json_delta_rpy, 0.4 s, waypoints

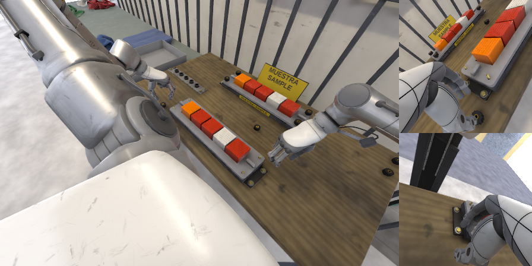R 468 144 931, 1 -1 -100, -94 34 -1, 42, tips 14 22 134, 25 80 135, 7 79 135, -11 43 71. L 264 665 915, 1 0 -100, -95 31 -1, 43, tips 14 -21 134, 25 -80 136, 7 -80 135, -11 -44 71. Base. Head 58 52. Camera 93 68 1403, 32 53 -79, 85 -52 0

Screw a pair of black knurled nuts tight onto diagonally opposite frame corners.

{"right": {"position": {"x": 59.3, "y": -38.9, "z": -3.6}, "rotation": {"roll": 0.1, "pitch": 0.0, "yaw": -18.1}, "thumb": {"thumb_x": -0.4, "thumb_y": -0.3, "thumb_z": 0.0}, "index": {"index_x": 0.3, "index_y": 0.2, "index_z": -0.3}, "middle": {"middle_x": 0.0, "middle_y": -0.5, "middle_z": 0.5}, "ring": {"ring_x": 0.0, "ring_y": 0.2, "ring_z": -0.3}}, "left": {"position": {"x": -8.2, "y": 10.2, "z": -22.8}, "rotation": {"roll": 0.2, "pitch": 0.6, "yaw": -3.7}, "thumb": {"thumb_x": 0.3, "thumb_y": -0.1, "thumb_z": 0.0}, "index": {"index_x": 0.0, "index_y": -0.4, "index_z": -0.9}, "middle": {"middle_x": 0.0, "middle_y": 0.1, "middle_z": 0.0}, "ring": {"ring_x": 0.0, "ring_y": -0.1, "ring_z": -0.3}}, "base": {"forward": 0.0, "left": -0.1, "turn_left": 0.0}}
